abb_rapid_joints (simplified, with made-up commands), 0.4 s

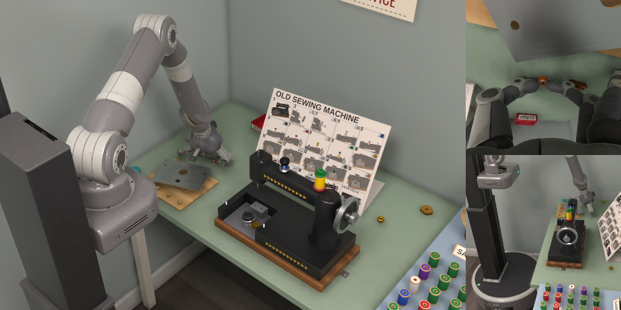R joints -25 67 -4 93 -12 0 -64, 660 230 12, 34 9 -94, -19 98 2, 13, tips 0 -20 158, 30 125 157, 0 17 160, -30 125 157. Torso joints 863. Base. Camera -494 -939 1321, 57 54 -62, 67 -74 -2
MoveAbsJ [-25.3,66.8,-3.9,92.9,-12.4,-0.2,-63.6], v10, fine, tool0;
g_MoveTo 13.1;
Set_thumb [0.0,-19.8,158.2];
Set_index [30.3,124.6,157.1];
Set_middle [0.0,16.6,160.0];
Set_ring [-30.3,124.6,157.1];
Set_torso [863.3];
Set_base [0.0,0.0,0.0];

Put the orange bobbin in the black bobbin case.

MoveAbsJ [-25.2,66.9,-3.9,92.8,-12.4,-0.1,-63.6], v10, fine, tool0;
g_MoveTo 0.0;
Set_thumb [0.0,-17.8,156.1];
Set_index [30.3,112.5,166.6];
Set_middle [0.0,13.1,157.6];
Set_ring [-30.3,111.9,167.1];
